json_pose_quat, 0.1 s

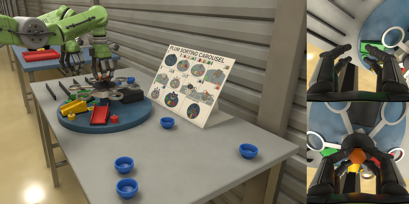R 533 -2 164, 0 0 -100, 19 -98 0, 21, tips 19 -18 146, 18 19 146, -18 17 146, -18 -18 146. L 455 198 162, 0 0 -100, 51 -86 0, 31, tips 19 24 147, 18 -23 146, -18 -24 147, -18 23 147. Base. Camera 159 -1019 489, 49 78 -39, 85 -53 0
{"right": {"position": [0.533, -0.002, 0.164], "rotation": [0.002, 0.995, 0.096, -0.002], "gripper": 0.021, "thumb": [0.019, -0.018, 0.146], "index": [0.018, 0.019, 0.146], "middle": [-0.018, 0.017, 0.146], "ring": [-0.018, -0.018, 0.146]}, "left": {"position": [0.455, 0.198, 0.162], "rotation": [0.001, -0.964, -0.266, 0.001], "gripper": 0.031, "thumb": [0.019, 0.024, 0.147], "index": [0.018, -0.023, 0.146], "middle": [-0.018, -0.024, 0.147], "ring": [-0.018, 0.023, 0.147]}, "base": [0.000, 0.000, 0.000]}

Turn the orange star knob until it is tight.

{"right": {"position": [0.532, -0.001, 0.164], "rotation": [0.002, 0.999, 0.035, -0.002], "gripper": 0.002, "thumb": [0.019, 0.004, 0.136], "index": [0.018, -0.013, 0.131], "middle": [-0.018, -0.013, 0.131], "ring": [-0.018, 0.013, 0.131]}, "left": {"position": [0.455, 0.198, 0.163], "rotation": [0.001, -0.964, -0.266, 0.000], "thumb": [0.019, 0.025, 0.147], "index": [0.018, -0.024, 0.146], "middle": [-0.018, -0.024, 0.146], "ring": [-0.018, 0.023, 0.146]}}
